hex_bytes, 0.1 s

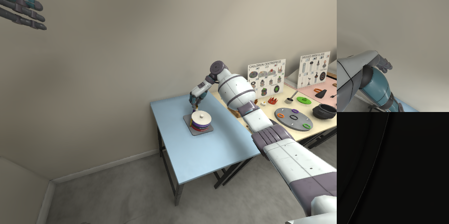R 187 546 627, 0 100 0, -96 0 -27, 0, tips 5 47 153, 39 76 155, 8 55 87. L -384 46 458, 73 46 50, 66 -32 -68, 119, tips 21 14 152, 30 -130 154, 6 -130 154. Base. Camera 1516, 0 70 72, 100 0 0

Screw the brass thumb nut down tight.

800800800800800800FFF81F7F07F47E98107FF800800800800800800800800800000800800800800800800800800800800800800
